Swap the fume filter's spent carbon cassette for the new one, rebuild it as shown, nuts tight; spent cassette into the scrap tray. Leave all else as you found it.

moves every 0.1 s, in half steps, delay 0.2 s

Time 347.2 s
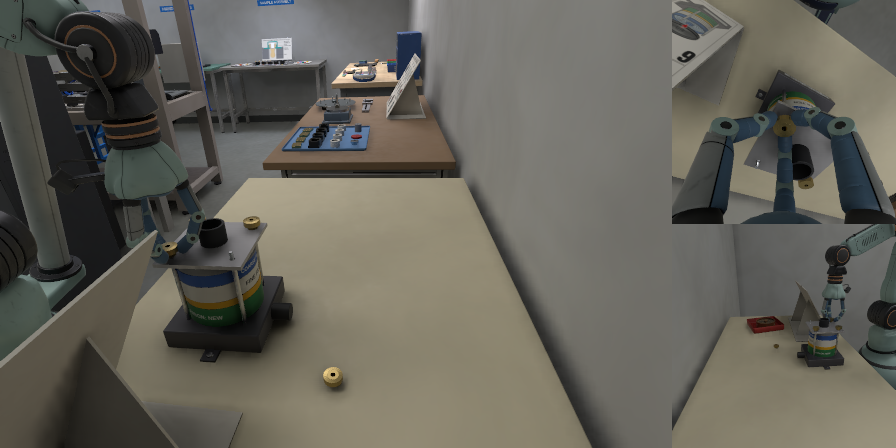C528 R438567362500600500536500593019t500483645i516508645m486510645e356474359

R500500500499618502500
R500500500499620502500
R500500500498618499500
R500500500498618499500
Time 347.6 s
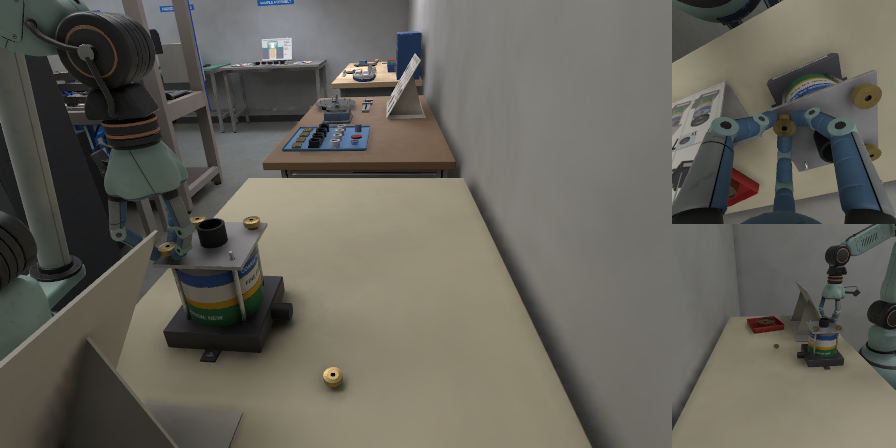C528 R437567362500600500595500530019t500483645i516509645m485509645e357474359

R500500500500618500500
R500502500500618500500
R502502501499620502500
R502500501499618502500
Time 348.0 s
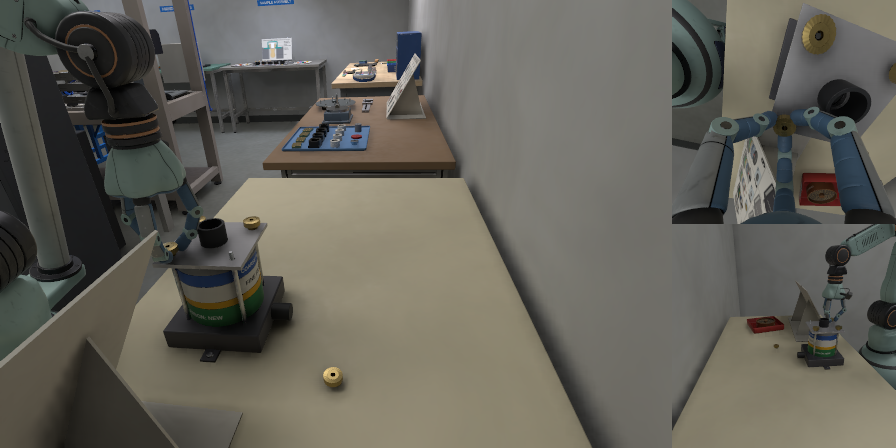C528 R437567362500600500584500446019t500483645i517508645m486510645e356474359

R501500498498620499500
R501500498498620499500
R501502498500612500500
R501502498500570500500
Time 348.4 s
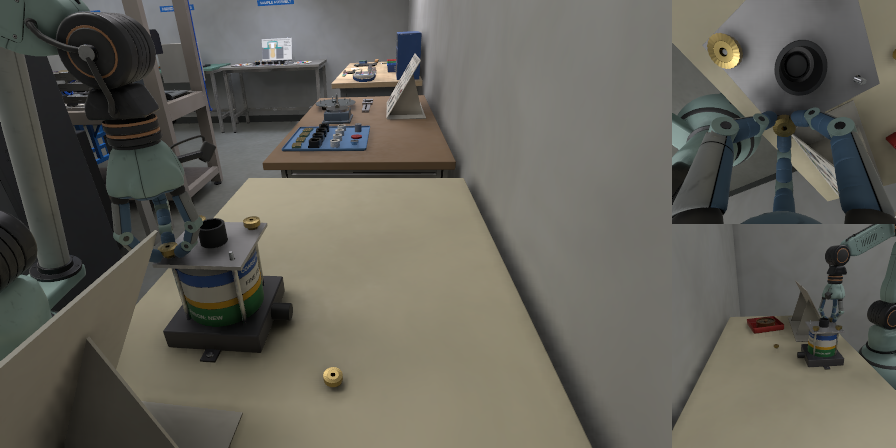C528 R437567362500600500510500401019t500483645i516508645m485509645e356474359

hold
hold
hold
R499496497t500511495i487493493m513492493
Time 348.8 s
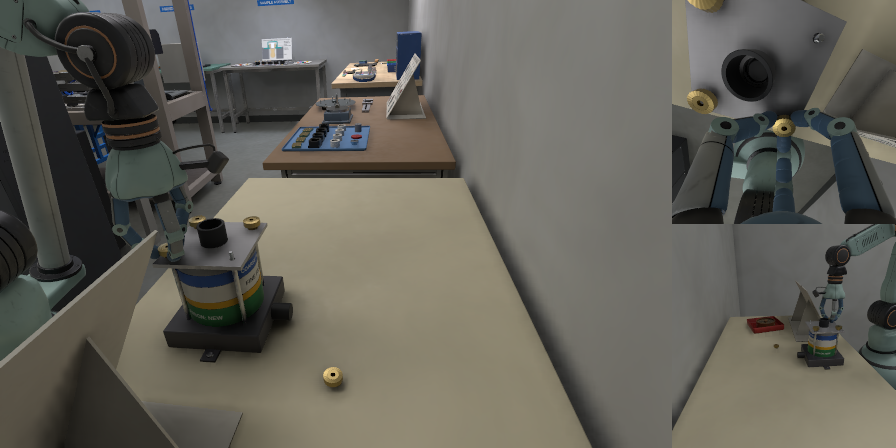C528 R437567362500600500469500405019t500483645i516509645m485509645e356474359

R498492499500492500500t500499500i499500500m501500500
R498492499500450500500t500498500i502501500m498501500
R498492499500404500500
R498490499500384500500t500500499
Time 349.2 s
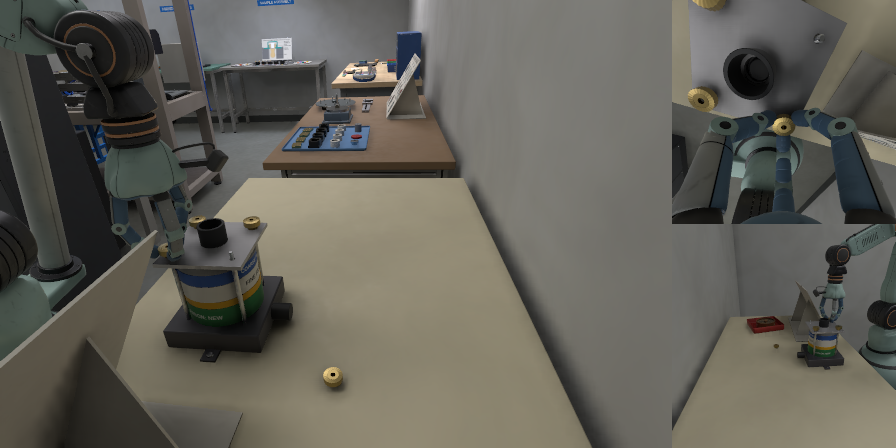C528 R437566362500600500483500401023t500480646i517510646m483509646e356474359

R500488500500380500500m500501500
R500492500500380500500
R500498500502382501500t500499500m499501500
R500500500502380501500t500498501i501501501m498501501
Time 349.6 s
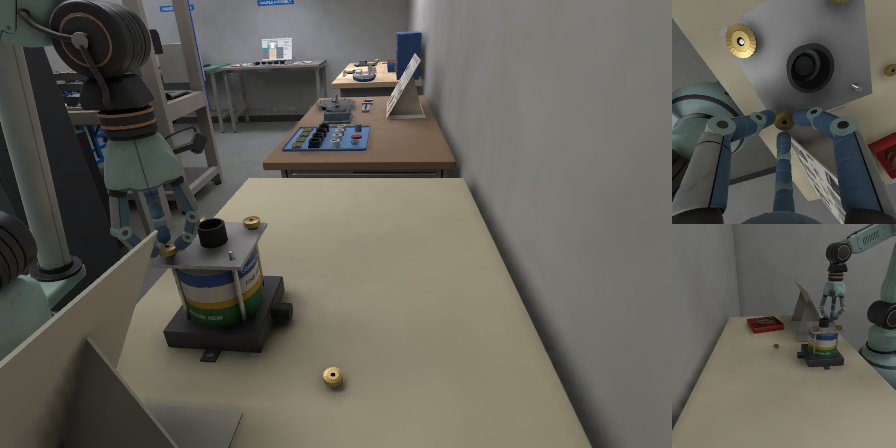C528 R437564362501600500565500424024t500480645i518510645m483510646e355474359

R500500500500382500500t500497501i502501501m497501501
R500500500500380500500i502502501m498501501
R500500500500380500500
R500500500500380500500m499501500
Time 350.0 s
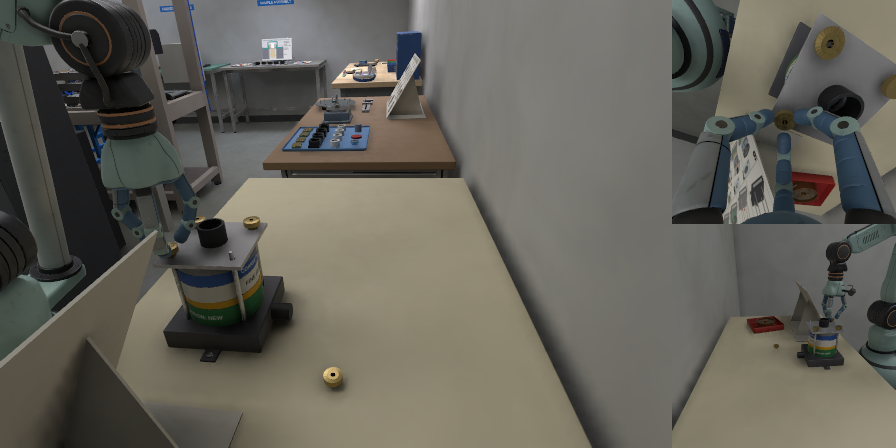C528 R437564362500600500600500503028t500477646i519511646m481511646e355474359

R500500500502378501500
R500500500502382501500
R500500500500382500500
R500500500500382500500
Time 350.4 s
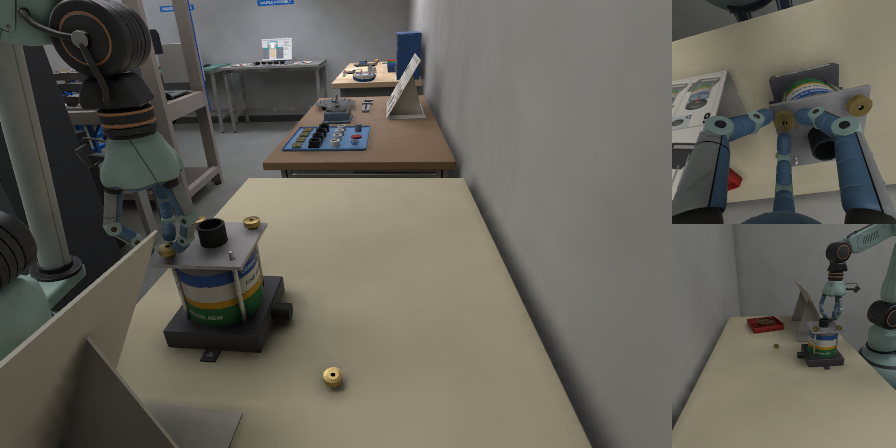C528 R437564362500600500560500580030t500477646i520512646m480512647e355474359

R500500500500378500500
R500500500500378500500
R500502500500380500500
R500506500502380501500
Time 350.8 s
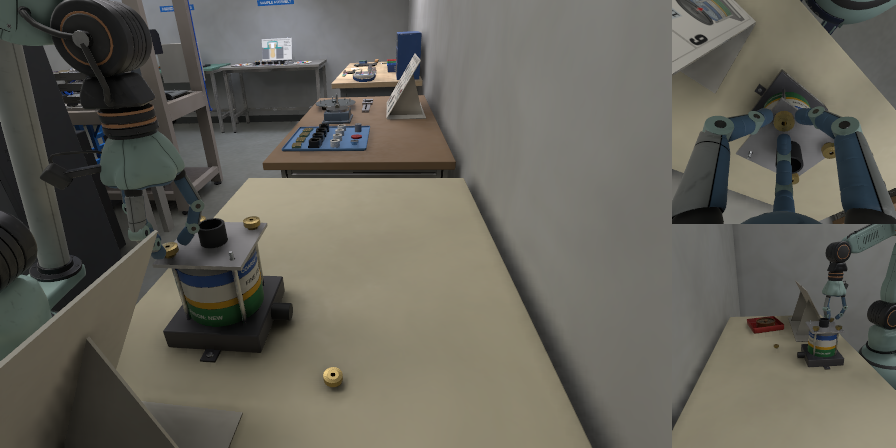C528 R437564362500600500476500597030t500477646i520512646m480512647e355474359

R500512500502388501500t500504500i497498500m504498500
R500512500501428498500
R502508501501476498500i497498500m504498500
R500504500500508500500i496498500m500499500
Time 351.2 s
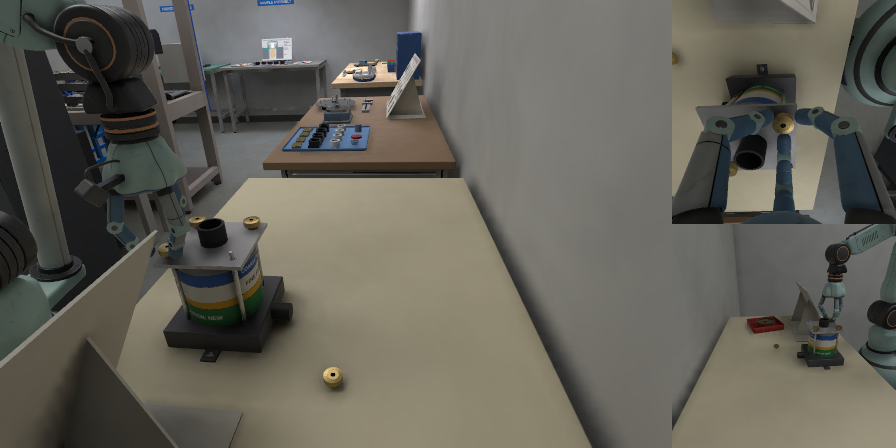C528 R437566362500600500416500555025t500480646i518511646m482511647e356474359

R500502500500530500500t500505498i493496497m508495496
R500500500500566500500t500510495i487493493m514492492
R500500500498598499500t500516492i482490488m521488487
R500500500497614501500t500516492i481490488m520487487
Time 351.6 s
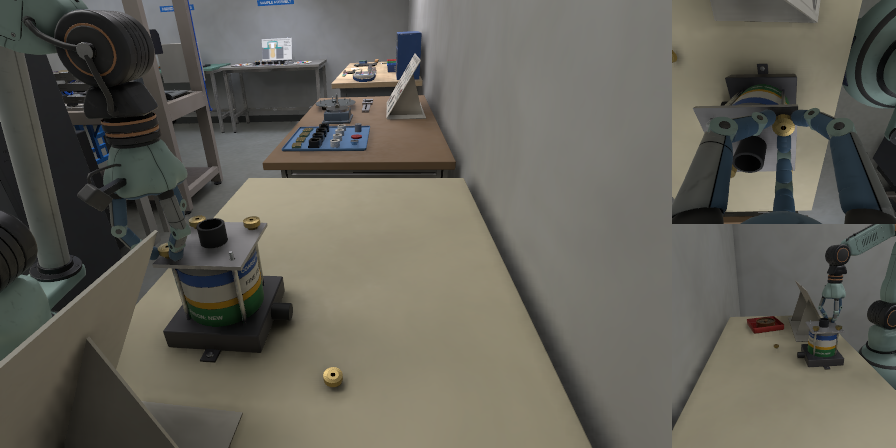C528 R437566362500600500431500573021t500481646i516509646m484510646e356474359

R500498500500616500500t500517491i479489486m522486485
R501498498500618500500t500519489i476488484m524484483
R500498500500616500500t500518491i477489486m522485485
R500498500499618502500t500519490i476488484m524483483
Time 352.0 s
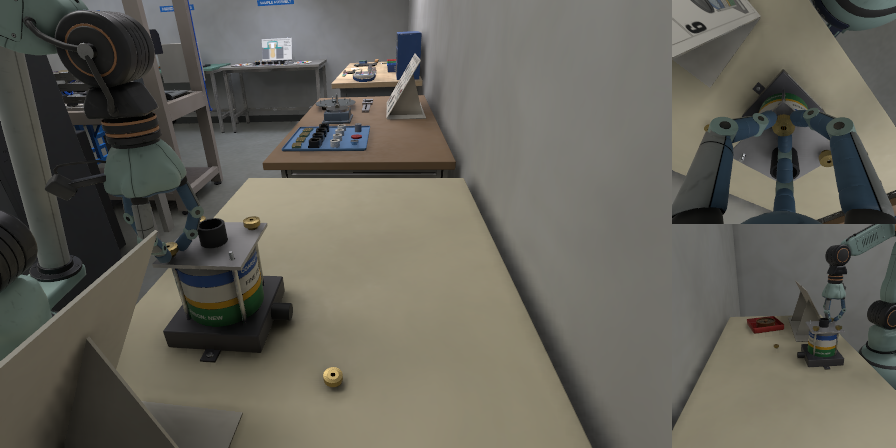C528 R437567362500600500509500600019t500483645i515508645m485510645e356474359

R500498500499616502500t500520489i475487483m525483482
R500498500500616500500
R501498498498618499500
R500498500498616499500
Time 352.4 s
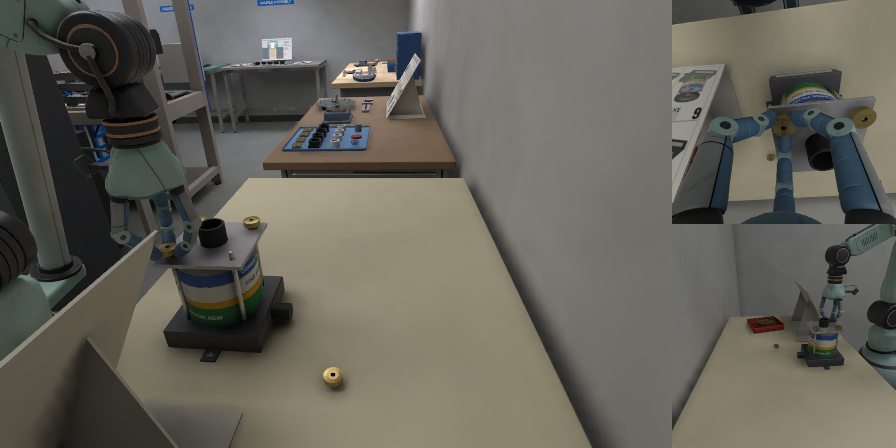C528 R437567362500600500583500556019t500483645i515508645m485510645e356474359

R500498500500616500500
R499498497500618500500
R498498499500618500500
R500498500500616500500
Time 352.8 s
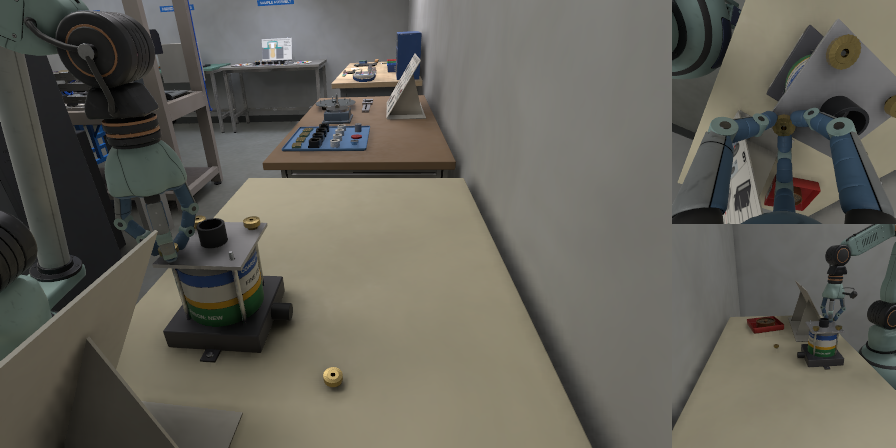C528 R437567362500600500596500473019t500483645i515508645m485510645e356474359

R500498500499616502500t500517491i476490485m521483485
R500498500499616502500t500519490i475489484m522483484
R498498499498618499500i474488483m524482483
R498498499498618499500t500520489
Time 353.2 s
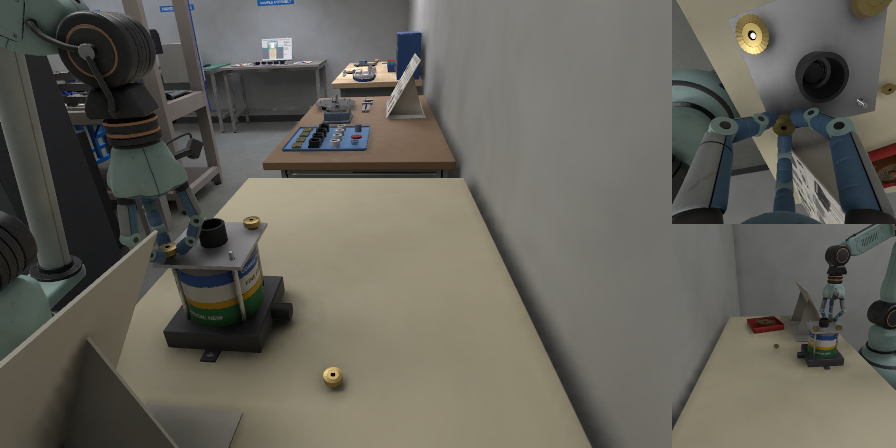C528 R437567362500600500541500409019t500482645i515508645m485509645e356474359

R498498499500608500500
R498498499500570500500
hold
R500498500500504500500
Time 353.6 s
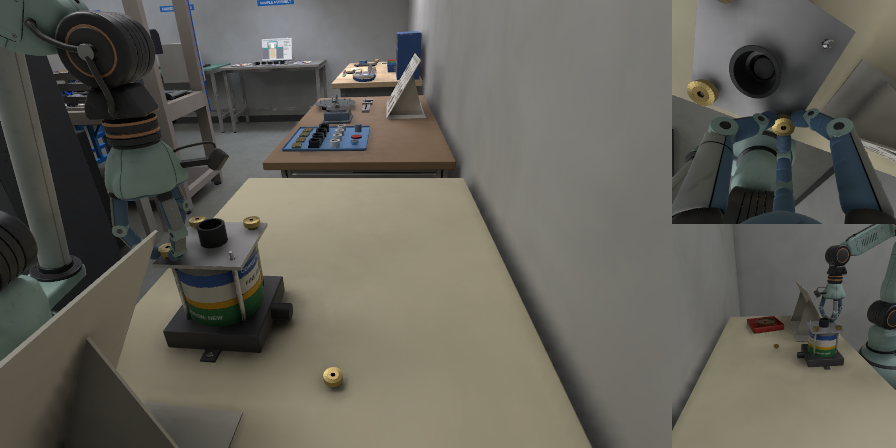C528 R437567362500600500470500405019t500482645i515508645m485509646e356474359

hold
Rt500516492i480490488m519487487
R498496499t500505498i493496497m507495497
R497494498500492500500t500499500i501500500m499500500
R498494499500450500500t500498500i502501500m498501500
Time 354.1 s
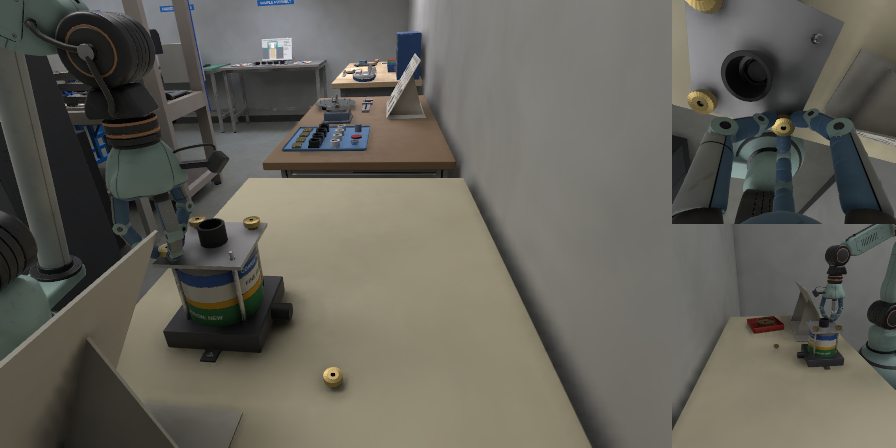C528 R437567362500600500468500405019t500482645i515509645m484509646e356474359

R497494501500406500500
R497492501500386500500t500500499
R500488500500380500500
R500490500502380501500
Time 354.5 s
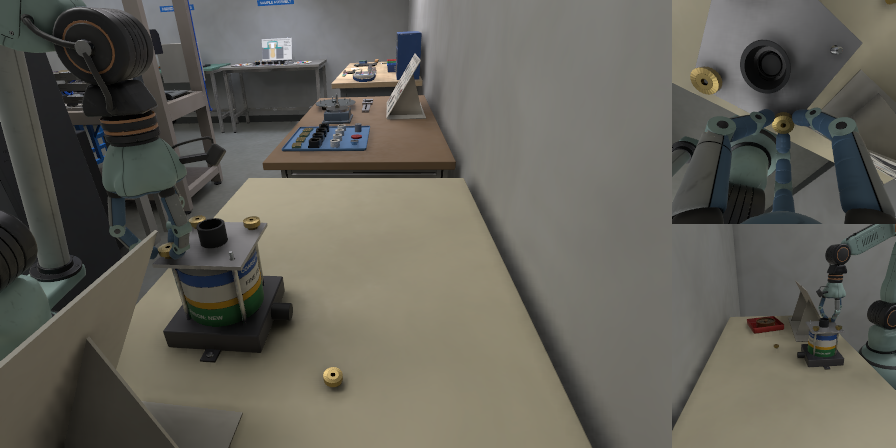C528 R437565362500600500515500401025t500479646i518510646m482509646e355474359

R500496500502380501500i500500499m499501500
R500500500500380500500t500499500i501501500m498502500
R500502500500380500500t500498501i502501501
R500502500502382501500i502501501
